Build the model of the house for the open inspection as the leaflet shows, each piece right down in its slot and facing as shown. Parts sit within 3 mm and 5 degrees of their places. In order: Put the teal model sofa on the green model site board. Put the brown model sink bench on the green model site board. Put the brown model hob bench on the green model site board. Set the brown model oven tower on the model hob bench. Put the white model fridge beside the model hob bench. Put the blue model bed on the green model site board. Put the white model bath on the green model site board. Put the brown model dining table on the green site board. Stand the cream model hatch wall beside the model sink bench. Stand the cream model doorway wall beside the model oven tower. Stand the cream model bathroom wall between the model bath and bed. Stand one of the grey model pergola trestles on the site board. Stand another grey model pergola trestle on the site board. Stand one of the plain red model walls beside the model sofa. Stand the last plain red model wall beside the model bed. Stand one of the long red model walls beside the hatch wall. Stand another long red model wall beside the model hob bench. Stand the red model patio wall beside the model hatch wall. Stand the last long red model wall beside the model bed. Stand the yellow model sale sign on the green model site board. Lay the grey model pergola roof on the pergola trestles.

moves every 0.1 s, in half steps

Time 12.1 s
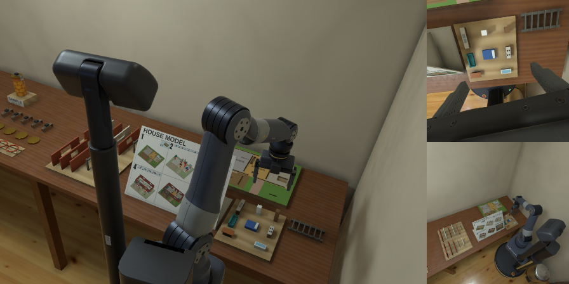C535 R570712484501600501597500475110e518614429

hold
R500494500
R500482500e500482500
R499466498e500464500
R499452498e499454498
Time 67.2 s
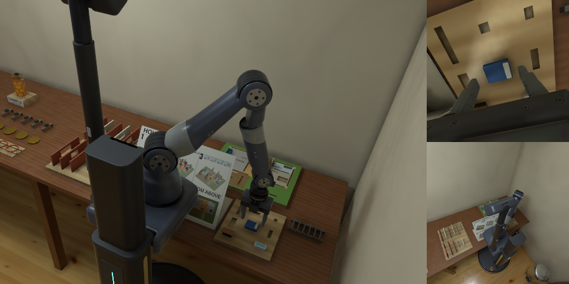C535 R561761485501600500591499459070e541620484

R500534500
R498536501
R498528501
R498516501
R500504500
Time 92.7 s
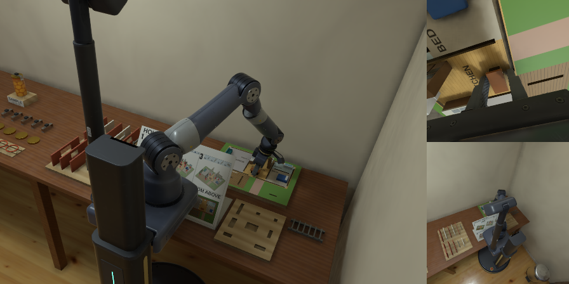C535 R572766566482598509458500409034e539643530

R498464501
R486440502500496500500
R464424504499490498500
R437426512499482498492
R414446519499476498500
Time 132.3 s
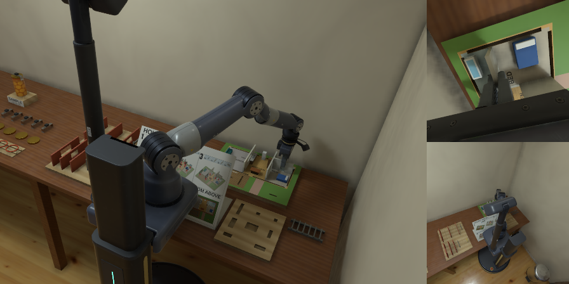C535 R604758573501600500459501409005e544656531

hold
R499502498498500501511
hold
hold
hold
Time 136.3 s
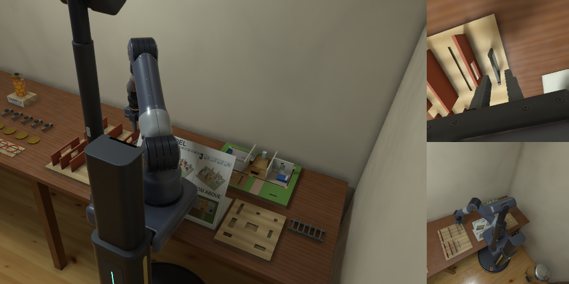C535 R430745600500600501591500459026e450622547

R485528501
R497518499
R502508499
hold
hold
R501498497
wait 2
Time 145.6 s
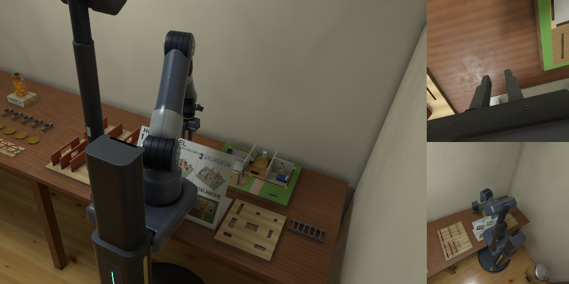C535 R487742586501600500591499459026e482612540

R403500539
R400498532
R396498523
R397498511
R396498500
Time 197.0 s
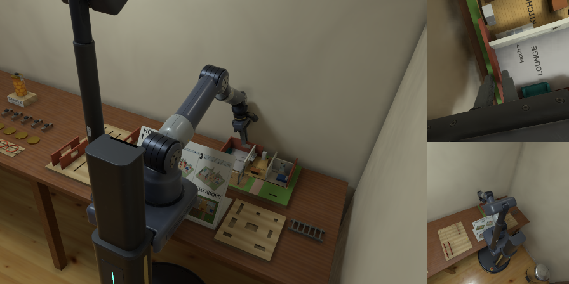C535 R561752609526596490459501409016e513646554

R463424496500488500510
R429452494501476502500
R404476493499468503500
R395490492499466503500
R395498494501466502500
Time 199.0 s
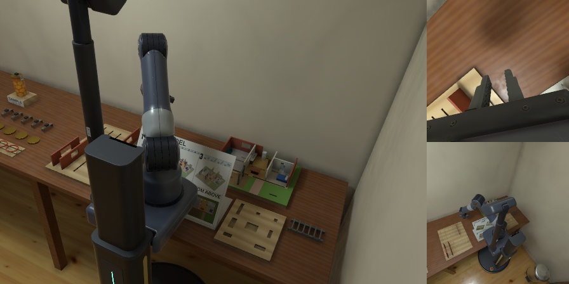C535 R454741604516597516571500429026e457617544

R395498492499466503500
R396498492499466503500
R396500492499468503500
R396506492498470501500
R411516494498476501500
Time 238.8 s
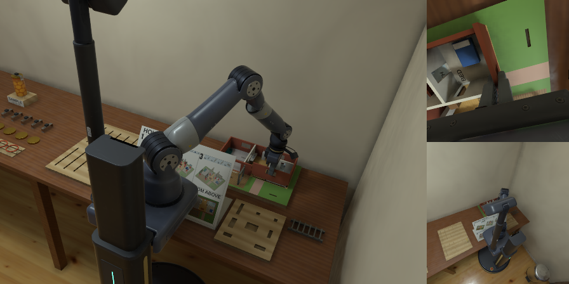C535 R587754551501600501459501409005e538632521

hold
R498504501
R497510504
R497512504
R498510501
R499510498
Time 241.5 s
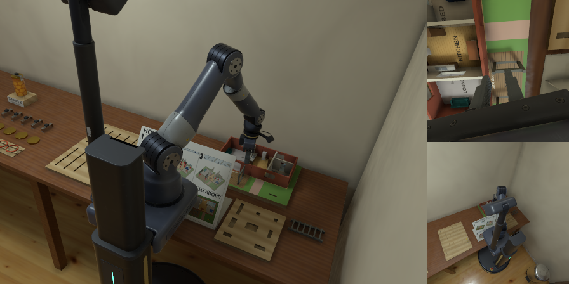C535 R555742557501600500483501401026e518614523

R395500521501476502500
R395498521500476500500
R396498523500476500500
R397500526501474502500
R398500528499474503500
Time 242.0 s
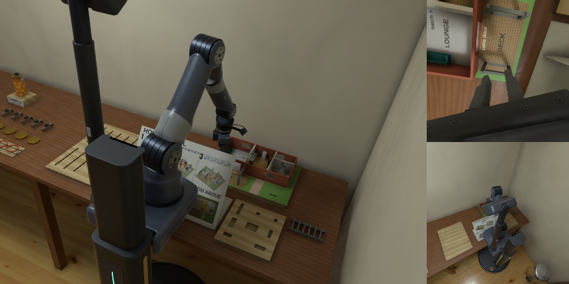C535 R527742564501600501506501400026e504609528

R398500528501476502500
R397500531500476500500
R400498532500476500500
R399498535501474502500
R401500534501474502500
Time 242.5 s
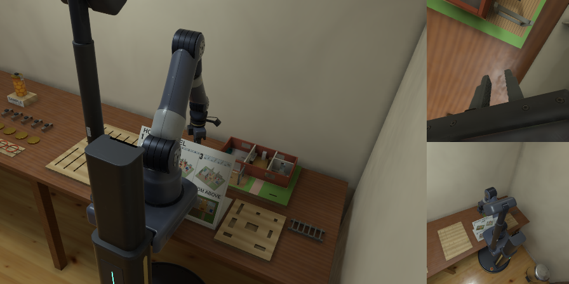C535 R499742573501600501529500404026e488608534

R402500535501476502500
R402498535501476502500
R402498535501476502500
R401498534501476502500
R400500532501474502500
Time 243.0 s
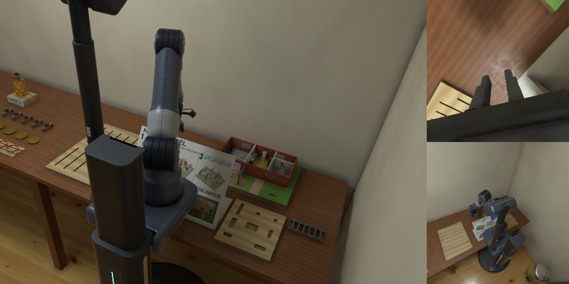C535 R472742583501600501551500414026e472611539

R397498526498474501500
R397498520500476500500
R398498509501476502500
R397498493501474502500
R402498476501476502500
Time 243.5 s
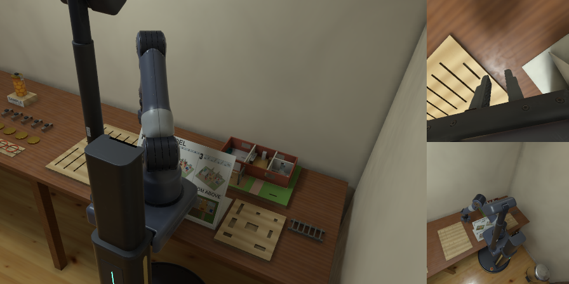C535 R444742587501600500570500428026e456614540

R405498459501476502500
R414498441501474502500
R422498429501474502500
R431498420498476501500
R437498415498476501500
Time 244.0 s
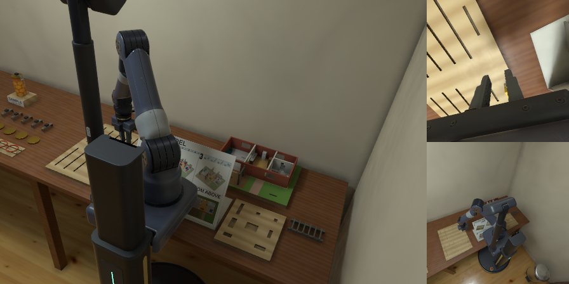C535 R420742572500600501585500447026e443611532

R443504412501478502500
R447510412501482502500
R462526429498488501500
R479548461
R496552486
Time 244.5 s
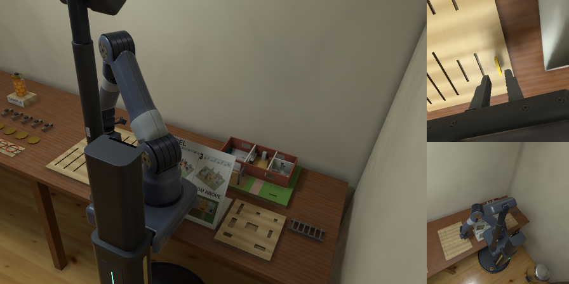C535 R408748553500600501591500459026e432612525

R501538497
R502522499
hold
hold
hold
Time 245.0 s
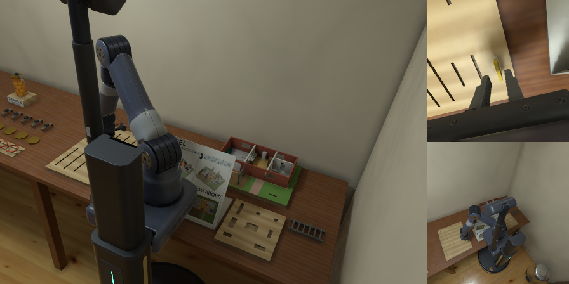C535 R407753552500600500591501459026e429616528

hold
hold
R504500500
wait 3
R502510499
R502524499500500500490
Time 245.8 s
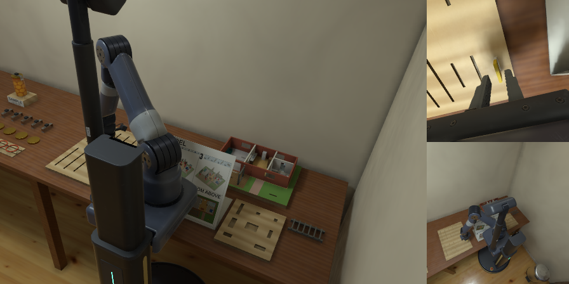C535 R408754552500600500591501459026e429617529

R502534499
R502536499
R502528499
R500518500
R502508499
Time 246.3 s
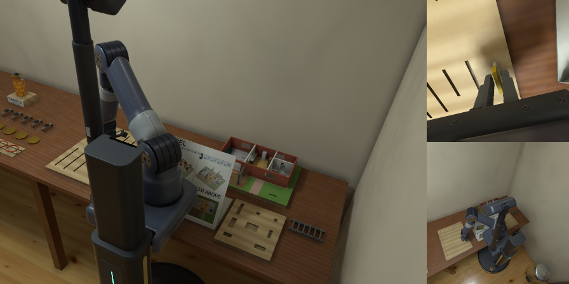C535 R408763552500600500591500459016e425623533

R502502499
hold
R502500499500500500484
hold
R500498500
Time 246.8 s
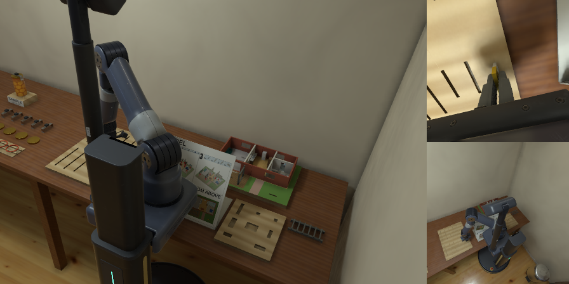C535 R408763553500600500591500459006e425624534

hold
R501496497
R501486497
R503470501
R504446509500502500500
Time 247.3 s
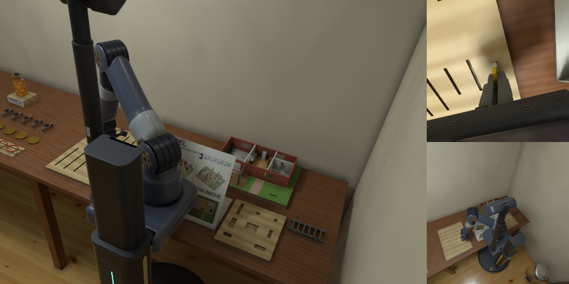C535 R408760553500600500591500459005e426621532

R509428520500506500500
R520424542500512500500
R531432565500516500500
R542450580500518500500
R554466585500522500500
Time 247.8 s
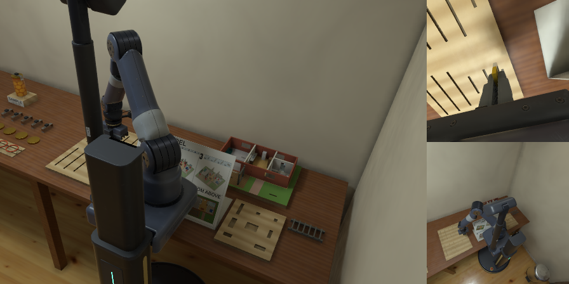C535 R414742566499600500586501449005e439611530

R564480580500524500500
R574488573502524499500
R585494564501524497500
R594498553501522497500
R598500538500522500500
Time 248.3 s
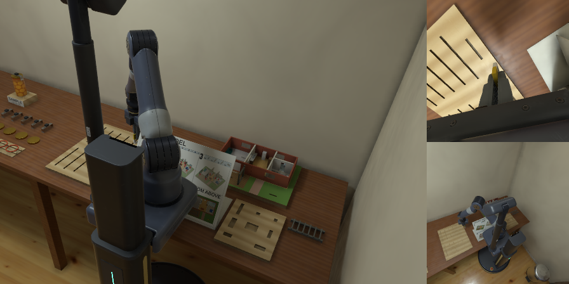C535 R435739585500600500572500431005e452612537

R603500526500524500500
R605500512502524499500
R607498502502524499500
R607498493500524500500
R606500485499524498500
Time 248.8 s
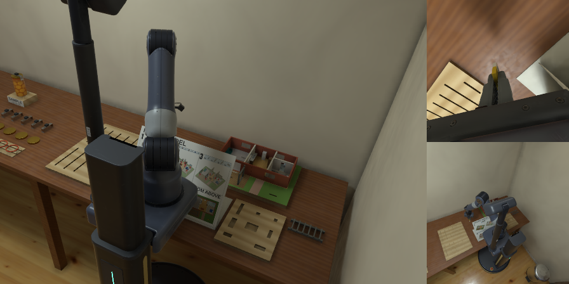C535 R464740588499600500555501416005e468611540

R607500478501522497500
R604498473501522497500
R603498469500524500500
R600500464500524500500
R600498459499524498500
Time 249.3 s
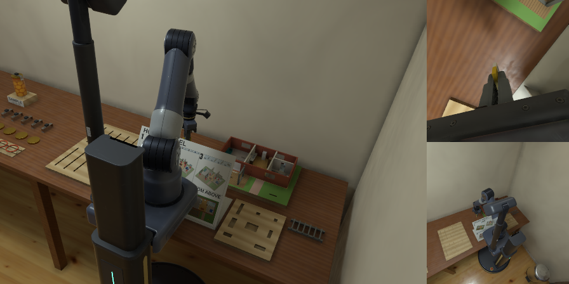C535 R493740581499600501535501406005e484609536

R599498457499524498500
R598498456500524500500
R598500454500524500500
R597500452499524498500
R596500450499522498500
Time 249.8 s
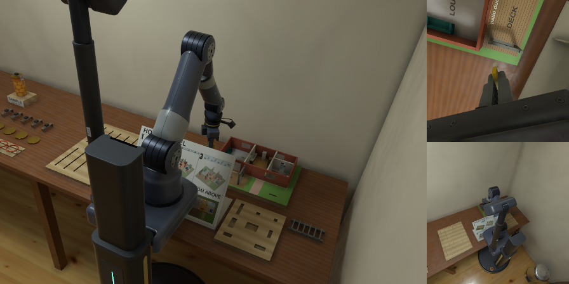C535 R519740568500600501513501401005e499608530

R595498448499522498500
R594498447499524498500
R594498447499524498500
R592500447499524498500
R592498446500524500500
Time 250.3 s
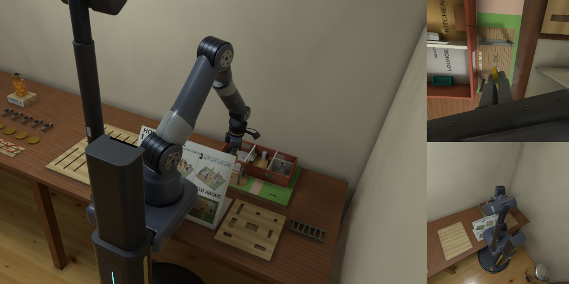C535 R545740554500600500491500400005e513610521

R592498446500524500500
R593500445499524498500
R593502445499522498500
R592506447501522497500
R591514448499522498500
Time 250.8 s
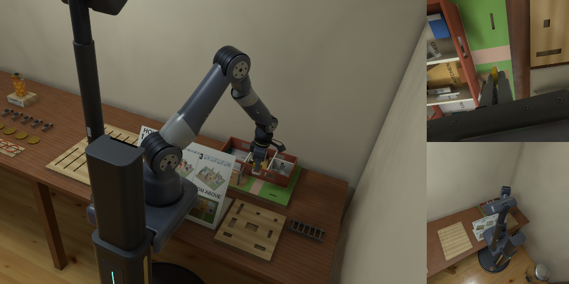C535 R570740539500600501469501405005e526614512

R587530454499520498500
R578546463500516500500
R556556478
R531558492
R514546498
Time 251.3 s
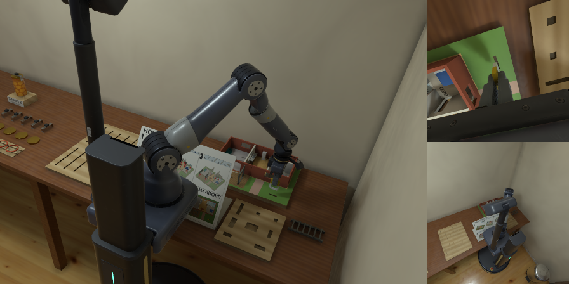C535 R588753530500600500459500409005e540627510

R504530500
R498512501
hold
hold
hold
hold
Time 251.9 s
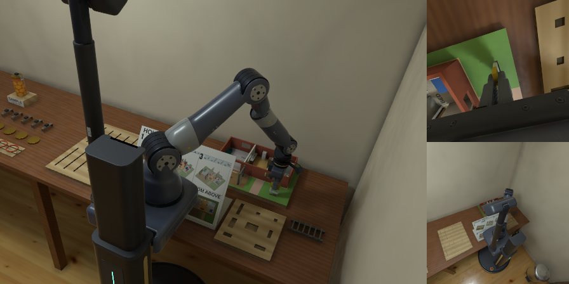C535 R588757530500600500459500409005e542630511

hold
hold
R497498499
hold
R497500499
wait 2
R497504499
R497510499
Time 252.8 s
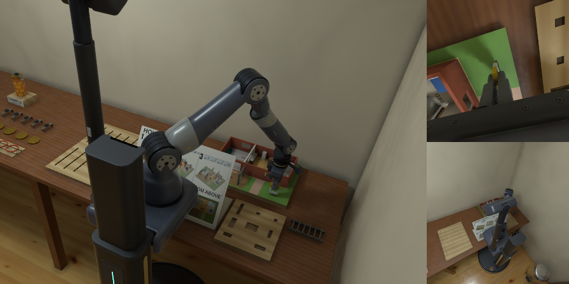C535 R588757530500600500459500409005e542630511

R500512500
R500510500
R499510498
R497510499
R500510500
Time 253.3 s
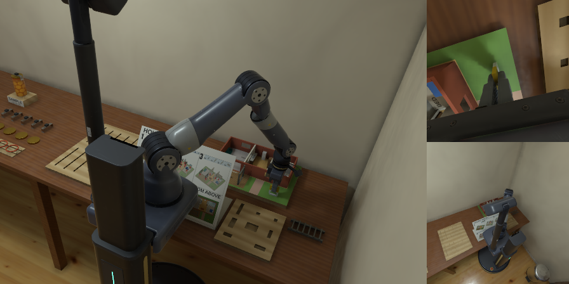C535 R588760530501600500459500409005e543632511

R497510499
R497506499
hold
hold
R497502499499500498511
hold
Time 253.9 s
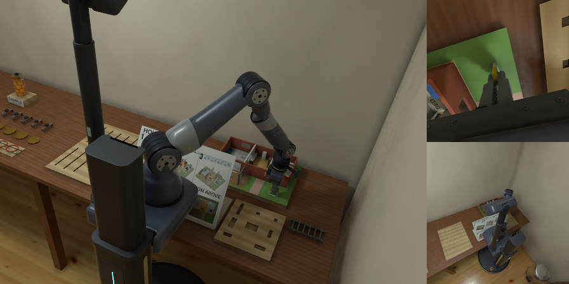C535 R588762530501600500459501409006e544633512

R497500499500500500500
R500498500
R500486500
R499468498
R502444495
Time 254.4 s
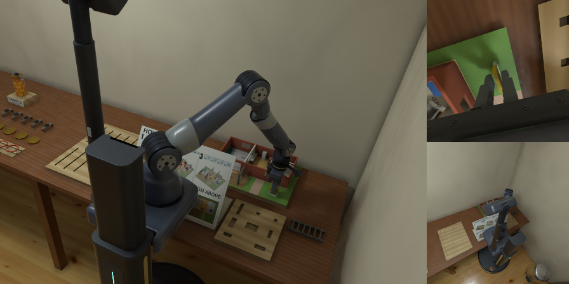C535 R588759531501600500459500409016e543631511

R506424488
R518430467500500500540
R537458438500500500540
R551484416500500500540
R556494412500500500540
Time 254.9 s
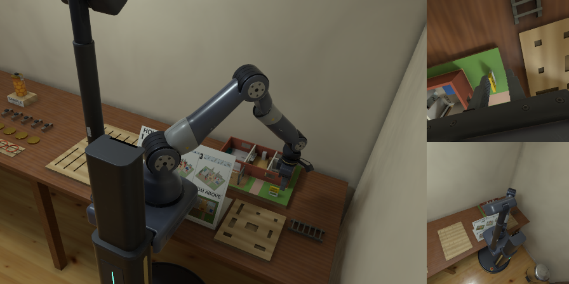C535 R595746518501600500459501409034e541624502

R556498412500500500540
R555500414500502500540
R554502413500502500536
R554504413
R548520424
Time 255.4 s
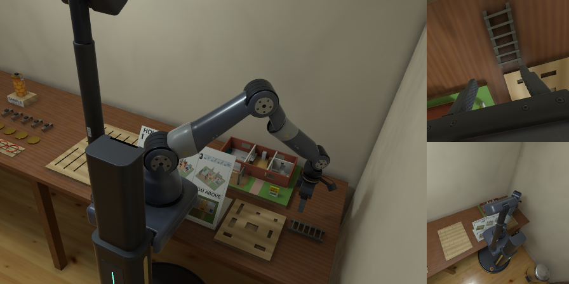C535 R610746494501600501458501409079e548630488

R536550441
R520568464
R508568485
R501552497
R499536503
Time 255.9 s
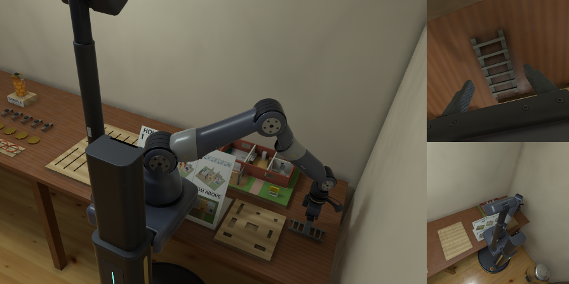C535 R616761485501600500458501409088e556643483

R498520501
hold
hold
hold
R498498501
hold
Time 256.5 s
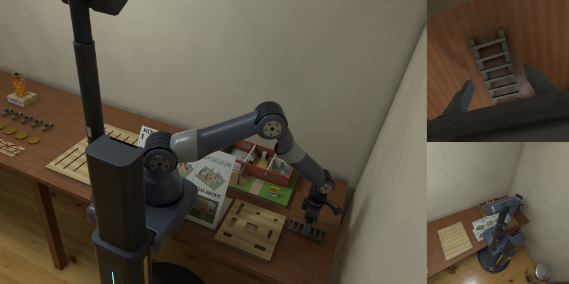C535 R616764486501600500458501409088e556645483

R499498503
hold
hold
hold
R497516499500500500480
R497532499
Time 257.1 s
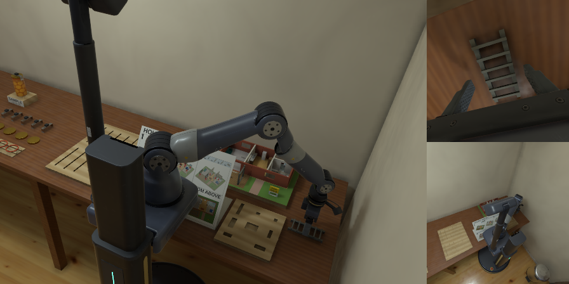C535 R616765486501600500458501409085e557646484

R499534498
R499526498
R498514501
hold
hold
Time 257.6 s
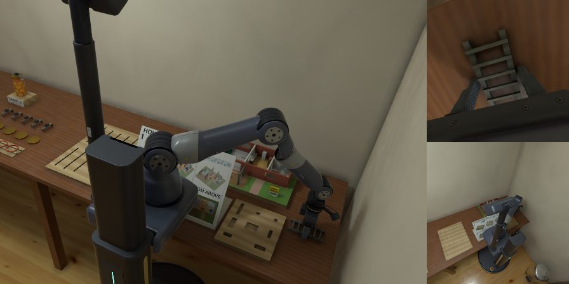C535 R616772486501600500458501409068e559650484

R497498499500500500460
R497498499500500500460
R499498498500500500460
R500498500500500500460
R498500501500500500490
R498498501500500500490
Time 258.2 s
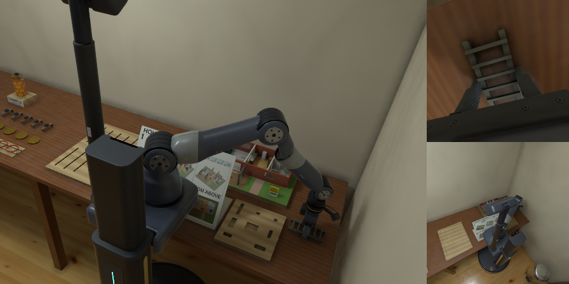C535 R616771486501600500458500409058e559650484

R498498501500500500490
hold
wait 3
R497486499
R496468502
R490440507
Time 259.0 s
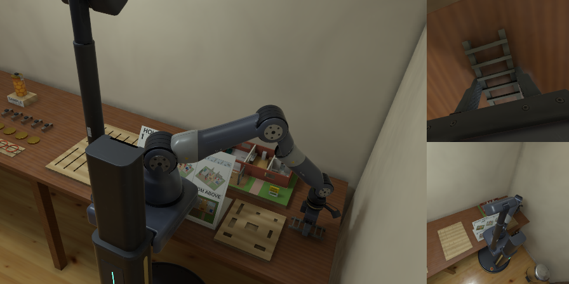C535 R616767486501600500458501409058e558648484

R481420516
R463418533
R444426551
R431444564
R423460572
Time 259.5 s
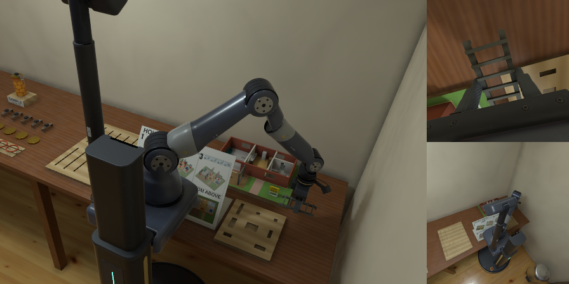C535 R603749498501600500458501409058e547629490

R421474575
R420482578
R420490578
R420496578
R419500576
